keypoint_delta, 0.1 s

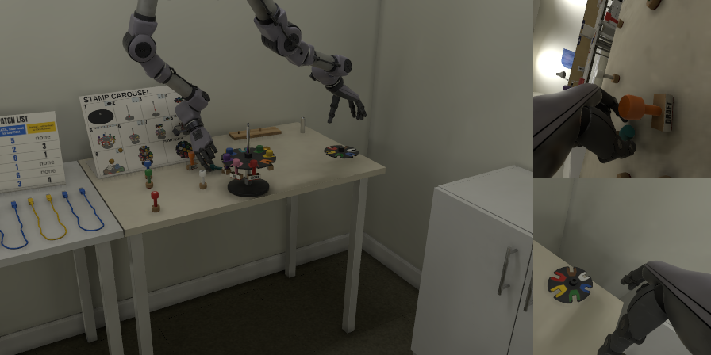R 284 617 1927, 0 100 0, 87 0 49, 96, tips 15 -12 123, 26 105 124, 5 106 125, -16 106 122, -40 102 103. L -197 785 1873, 50 87 3, -6 1 100, 18, tips 15 -23 125, 22 -69 126, 5 -44 74, -11 -40 66, -27 -37 59. Base. Camera 1608, 0 41 91, 100 -1 0

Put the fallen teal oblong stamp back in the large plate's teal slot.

R500500500 L503504501499500496499500505t500500500i500500500m500500500r500500499l500500499 B500500500
